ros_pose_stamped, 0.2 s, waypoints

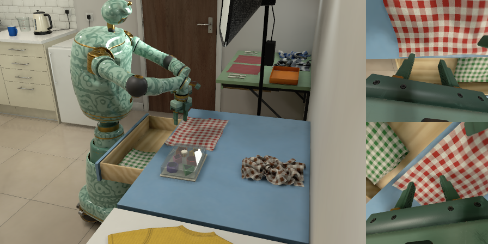R 458 -212 871, -7 5 -100, 63 77 -1, 56. L 464 -69 877, 4 -1 -100, -45 -89 -1, 53. Base. Camera 650 -1843 1638, -10 90 -43, 99 10 -2
right_pose: {position: {x: 0.4584, y: -0.2123, z: 0.8709}, orientation: {x: -0.336, y: -0.941, z: -0.011, w: 0.039}}
right_gripper: {position: 0.0556}
left_pose: {position: {x: 0.4643, y: -0.0693, z: 0.8773}, orientation: {x: -0.973, y: 0.232, z: -0.021, w: 0.002}}
left_gripper: {position: 0.0534}
base: {forward: 0.0000, left: 0.0000, turn_left: 0.000}

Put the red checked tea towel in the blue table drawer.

right_pose: {position: {x: 0.4893, y: -0.2083, z: 0.8763}, orientation: {x: -0.282, y: -0.959, z: -0.004, w: 0.017}}
left_pose: {position: {x: 0.4654, y: -0.0868, z: 0.8728}, orientation: {x: -0.979, y: 0.202, z: -0.020, w: 0.003}}
base: {forward: -0.0002, left: 0.0001, turn_left: 0.000}
